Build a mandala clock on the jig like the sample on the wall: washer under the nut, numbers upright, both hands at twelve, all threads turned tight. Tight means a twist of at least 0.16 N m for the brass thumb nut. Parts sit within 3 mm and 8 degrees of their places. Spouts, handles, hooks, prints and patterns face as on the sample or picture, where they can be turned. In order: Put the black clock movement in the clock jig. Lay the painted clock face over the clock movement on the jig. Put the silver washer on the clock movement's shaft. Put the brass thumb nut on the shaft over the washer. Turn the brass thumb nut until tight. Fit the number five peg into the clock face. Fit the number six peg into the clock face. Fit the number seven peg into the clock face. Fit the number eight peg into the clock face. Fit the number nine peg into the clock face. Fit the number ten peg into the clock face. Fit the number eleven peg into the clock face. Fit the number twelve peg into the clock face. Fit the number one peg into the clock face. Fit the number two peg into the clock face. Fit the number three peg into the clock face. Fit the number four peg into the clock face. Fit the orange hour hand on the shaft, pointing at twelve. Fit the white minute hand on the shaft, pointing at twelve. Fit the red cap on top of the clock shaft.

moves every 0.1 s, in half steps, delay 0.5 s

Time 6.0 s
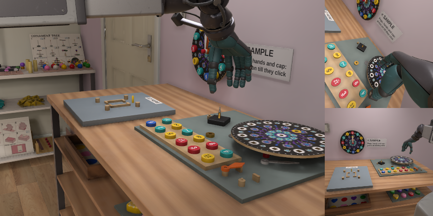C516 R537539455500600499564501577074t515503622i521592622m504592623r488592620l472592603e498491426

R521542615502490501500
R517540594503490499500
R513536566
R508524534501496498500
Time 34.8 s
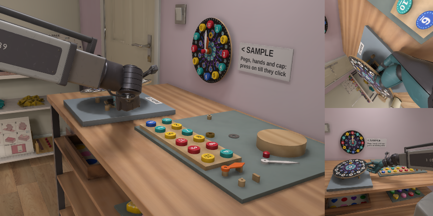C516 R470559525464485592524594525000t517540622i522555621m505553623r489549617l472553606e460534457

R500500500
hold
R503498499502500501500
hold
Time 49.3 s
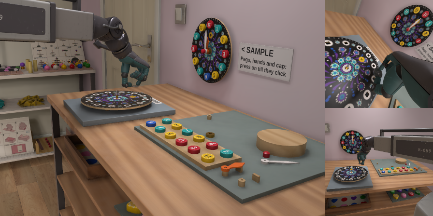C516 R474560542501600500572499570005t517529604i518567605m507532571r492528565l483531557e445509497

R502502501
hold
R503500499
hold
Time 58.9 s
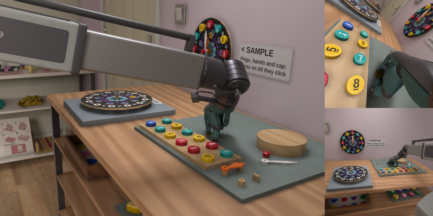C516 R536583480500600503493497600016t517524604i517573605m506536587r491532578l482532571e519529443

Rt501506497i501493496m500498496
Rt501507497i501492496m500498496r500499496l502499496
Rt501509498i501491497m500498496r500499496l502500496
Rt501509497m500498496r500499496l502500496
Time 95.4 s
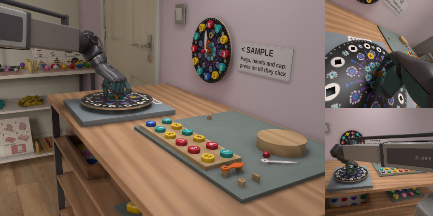C516 R459574552500600500593500463003t513530604i521564605m507532570r492529564l483531557e424521535

Rt501496500i500503500
Rt501496501i501504501
Rt500496500
Ri500503501
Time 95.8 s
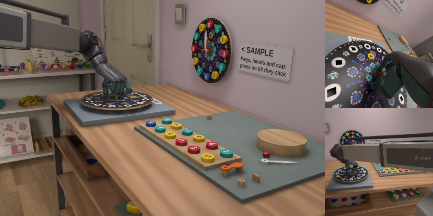C516 R459574552500600500593500463005t512529604i521565605m507532570r492529565l483531557e424521535

Ri500505501m500500501r500500501l500500501
R503496499t501497501i498509501m500501508r500500504l499501504
R503486499t502494502i496514500m500501511r499502509l500500508
R503472499i496509500m500502511l500500510
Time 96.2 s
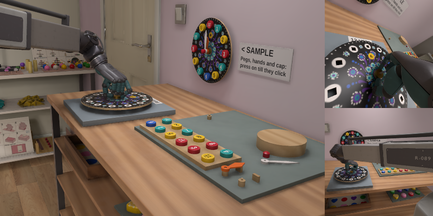C516 R459574552500600500593500463009t513526604i521567605m507532570r492529565l483531557e424521535

R503460499t502497501i497502499m500503509r499502507l500500506
R503454499m500503506r500501503
R503456499m500502504r500501503l500501502
R503468499l500501502
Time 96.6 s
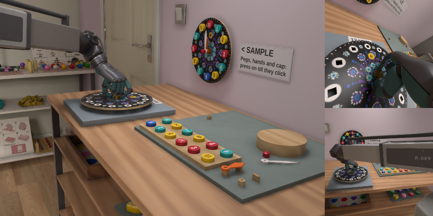C516 R459574552501600500593500463014t513523604i521572606m507532571r492528566l483531558e424521535

R502478501m500500502l500501504
hold
Rl500500502
R503500499
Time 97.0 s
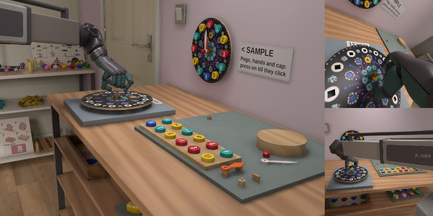C516 R459567552500600500593500463024t515518606i517579605m507535584r491531576l482531566e424514535

Rl500500501
hold
Rt501498503i500503505m499502504
Rt502491510i501511512m498514519
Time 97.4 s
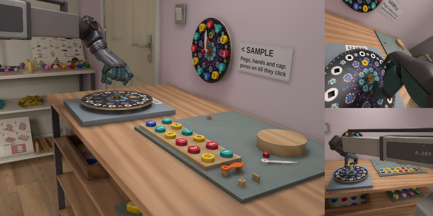C516 R459562552500600500593500463024t516518606i517579605m507536587r491531578l482532569e424510535

Rt501482514i504519514m498537533
Rt499476512i506520509m500557531
Rt498481506i505511503m501550517
Rt499489502i504504500m502533503
Rt500495500i502503499m501517499
Rt500498500
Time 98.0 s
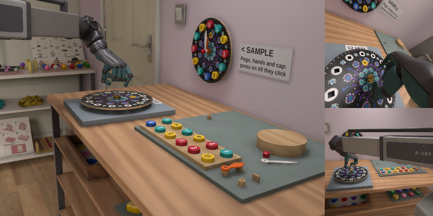C516 R459562552500600500593500463036t517513613i517586614m505543599r491532578l482532570e424510535

Rt499499500
R505498493t499504500i500498501m500495500
R512492481t499507500i500495502m500490500
R523488462500498500500t500510500i500492503m500488500
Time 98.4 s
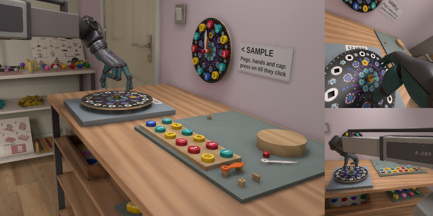C516 R459562552500600500593500463093t516491622i523601620m506599623r491532578l482532570e424510535

R537484437499496502500t500511500i500491502m500488500
R550486417499494502500t500511500i500490502m500489500
R558490403500494500500t500512500i500490502m500489500
R560494397500494500500t500510500i500491501m500489500
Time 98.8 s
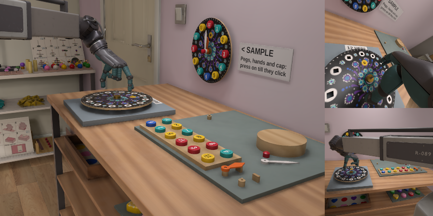C516 R460561551500600500593500463093t515492622i524603619m506602623r491532578l482532570e424510535

R560498397500494500500t500508500i500491500m500489500
R560500397500492500500t500506500i500490500m500495500
R558502398500492500500t500505500i500491500m500496500
R558506398500494500500t500506500i500495500
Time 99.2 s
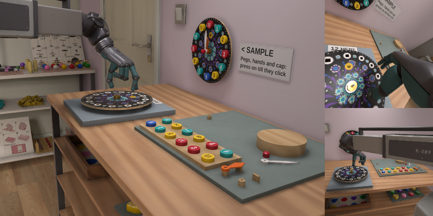C516 R468559537500600500594500466069t515505622i523591622m506587623r491532578l482532570e430507523

R560510397499494497500t500497500i500499500m500498500
R561514396499494497500t501509498i500493499m500492498r500499497l501500499
R561516396500494500500t500498500i500498500m501500500r500500499l500500501
R560520399500494500500t500502500i500499500
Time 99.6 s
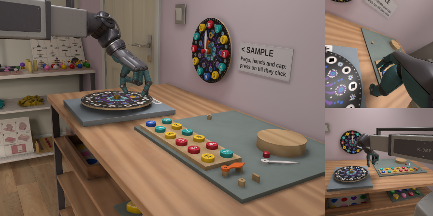C516 R481558515499600500596501471048t515515622i523579623m506576623r491532578l482532570e439507501

R558524403500494500500t499500501m500504501r500500501
R550526412498494499500
R539526432498496499500
R527524457
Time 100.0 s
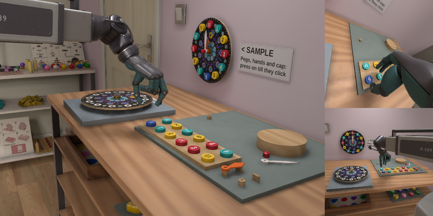C516 R493561494500600500597500476038t516520622i523573623m506571622r491531577l482532570e448508480

R512518481
R504510495
R502504501500498500500
hold
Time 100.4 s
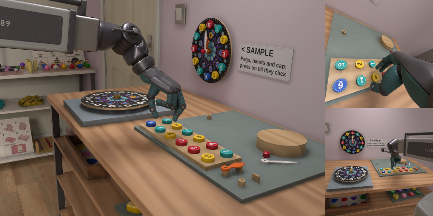C516 R505566473499600500598501481039t515521622i524574623m506574623r491531579l481532571e458513459

hold
hold
hold
hold
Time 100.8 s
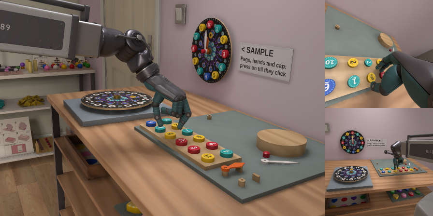C516 R506569470500600500598500481039t515521622i524574623m506574623r491531579l481532571e459515457

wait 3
R502506501
R502510501
R502518501
R502524501
R502526501
R500524500
R500516500
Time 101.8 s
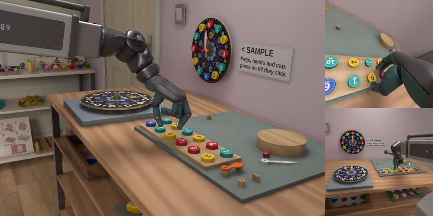C516 R506569470500600500598500482039t515521622i524574623m506574623r491531579l481532571e459515457

R502510501
hold
R503504499500502500500t500503500i500499500m500498500
Rt500507500i500495500m500495500
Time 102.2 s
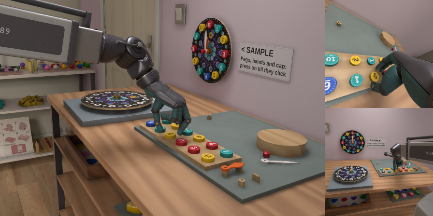C516 R506574471500600500598500482039t515521622i524574623m506574623r491531579l481532571e459519457

Rt500510500i500492500m500491500
Rt500512500i500490500m500490500
Rt501509498i500497500m500497499r500500498l501500499
Rt502516495i499494499m500494498r500499496l502500497
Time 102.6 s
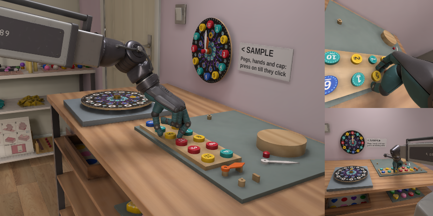C516 R506576471500600500598500482039t515521622i524574623m506574623r491531579l481532571e459521457

Rt503521492i499492498m500491496l502499496
Rt502519493i499491497r500499496l502499496
Rt502520493i499489497m500489496r500499496l502499496
Rr500499496l501499496
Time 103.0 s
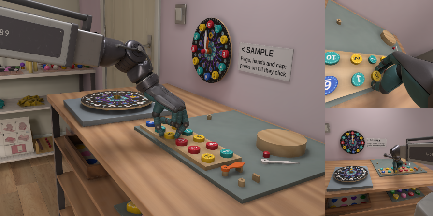C516 R506575471500600500598501481027t514525623i524567623m506567623r491531579l481532571e459520457

Rr500499496l501499496
Rr500499496l501500496
R502498501r500499496l501500497
R502492501r500499496l501500498
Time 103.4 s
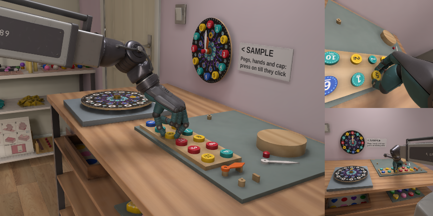C516 R506576471500600500598500481023t515529622i524567623m506566623r491531575l483531567e459521457

R503482499r500499496l500500498
R500472500500498500500
R496466509500488500500r500500496l500501499
R493468521500476500500
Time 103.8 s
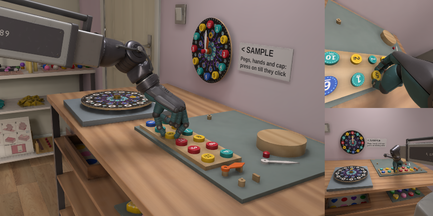C516 R506576471500600500598500481023t515528622i524566623m507566623r492529571l484530562e459521457

R486472540500456500500
R479476556500438500500
R473482565502428501500r500500497l501500500
R468486567502424501500
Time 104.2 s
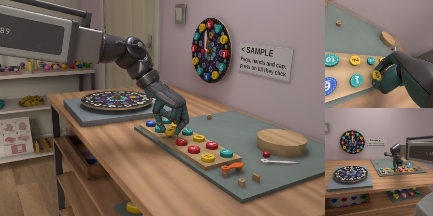C516 R506572471500600500598500481023t515528622i524566623m507566623r492528567l483530558e459518457

R462488564502422501500
R456488559502422501500
R449490555502422501500
R442492551502422501500
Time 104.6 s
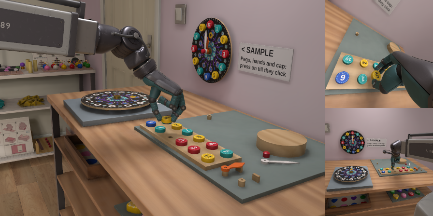C516 R503566479500600499599500511023t515528622i524566623m507566623r492528566l483531557e456513457

R439492548501422503500
R437494547503422503500
R438496545503422503500
R439496546501422503500
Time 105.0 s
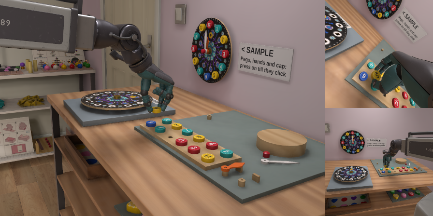C516 R495563492501600499578500562023t515528622i524566623m507566623r492528565l483530557e456510457

R439498548501422503500
R439500548501424503500
R439500546501424503500
R439502546501424503500
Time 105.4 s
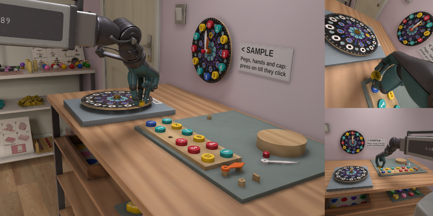C516 R482561502502600499533501594023t515528622i524566623m507566623r492528565l483530556e456509460

R441502547501422503500
R441504547501422503500
R443508548501424503500
R447514543499428502500
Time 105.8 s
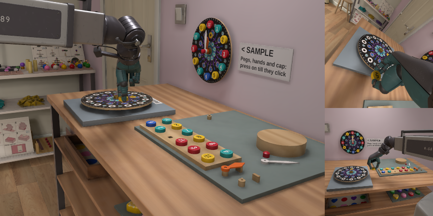C516 R469561512502600500478501598023t515528622i524566623m507566623r492528565l483530556e459509469

R458518532499442502500
R471520523499458502500
R486516512499478502500
R496512505
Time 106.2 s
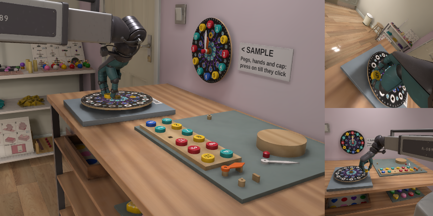C516 R456561522502600501429501571023t515528622i524566623m507566623r492528565l483530556e460509486

R503506499
hold
hold
hold
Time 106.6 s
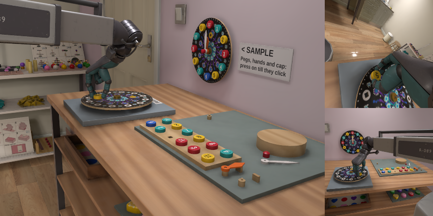C516 R446565530501600502406501535023t515528622i524566623m507566623r492528565l483530556e458512503

Rt502519494m499489496
hold
hold
hold
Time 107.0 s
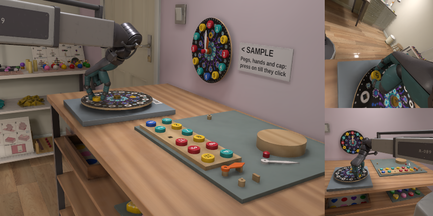C516 R446566530501600501405500532023t515528622i524566623m507566623r492528565l483530556e458514504

R503504499502502501500
R504508502502504501500
R504508502
R504506500
R503504499
R503502499t502515495i498492498m500492497
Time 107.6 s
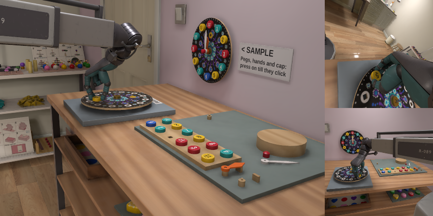C516 R446566530501600501405500532023t515528622i524566623m506566623r492528565l483530556e458514504

Rt501505499i499497500m500497499r500500499
Rt500499500i500501500m500501500r500500501l500500501
Rr499500500l499500500
Ri500501500m500501500r500500499l500500499
